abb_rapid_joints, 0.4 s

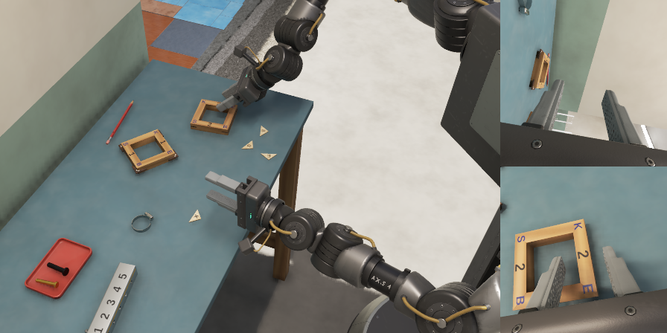R joints 71 90 -117 111 -6 -47 -60, 416 -642 36, 58 -42 -70, -59 -81 0, 45. L joints 40 -12 -73 63 13 -7 -56, 574 -293 125, 58 -81 -1, 0 -1 100, 46. Torso joints 759. Camera 814 457 1014, -27 -63 -73, -92 39 1
T_ROB_R: MoveAbsJ [70.9,89.7,-116.7,111.4,-6.1,-46.7,-60.2], vmax, fine, tool0;
T_ROB_R: g_MoveTo 45.5;
T_ROB_L: MoveAbsJ [40.2,-12.2,-73.3,63.2,12.6,-6.9,-55.7], vmax, fine, tool0;
T_ROB_L: g_MoveTo 46.0;
Set_torso [759.1];

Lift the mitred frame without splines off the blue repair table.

T_ROB_R: MoveAbsJ [69.2,87.1,-117.5,107.4,-3.4,-45.0,-60.1], vmax, fine, tool0;
T_ROB_L: MoveAbsJ [40.2,-12.2,-73.3,63.3,12.7,-6.9,-55.7], vmax, fine, tool0;
